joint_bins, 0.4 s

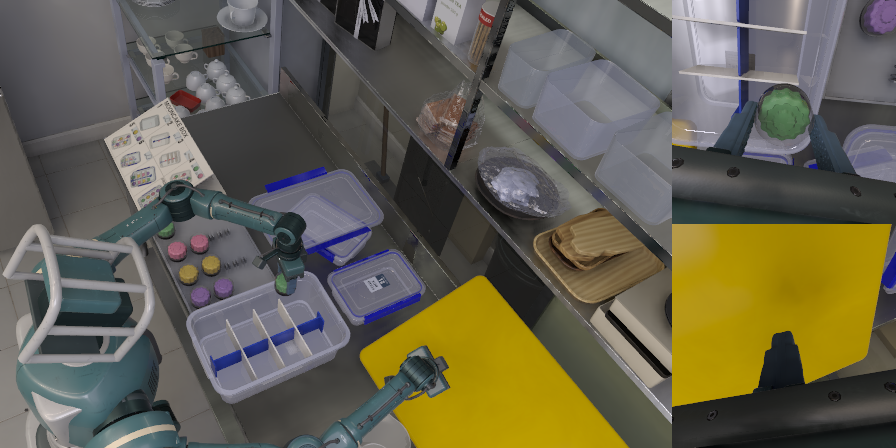R joints 82 27 -70 41 76 -55 16, 758 -276 152, 62 17 -76, 0 97 22, 0. L joints 94 23 -83 77 92 -99 47, 532 104 183, 0 -1 -100, 13 99 -1, 56. Torso joints 396. Base. Camera 55 -693 1508, 40 52 -76, 86 -49 11

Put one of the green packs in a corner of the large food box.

128 128 128 128 128 128 128 0 128 62 128 55 119 130 137 113 128 128 128 128
